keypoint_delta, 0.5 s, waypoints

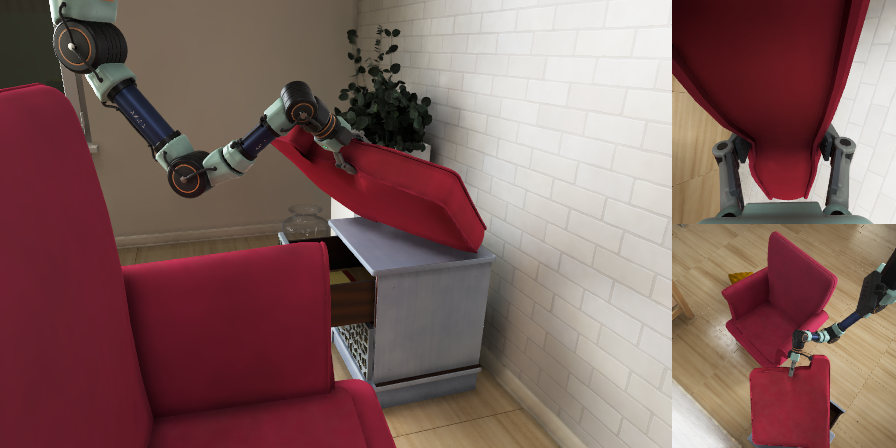R 59 254 1207, 59 61 53, 46 -79 40, 65. Base. Camera 1071, 0 34 94, 100 -1 0

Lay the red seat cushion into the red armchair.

R529437516486510483490536484 B500500500
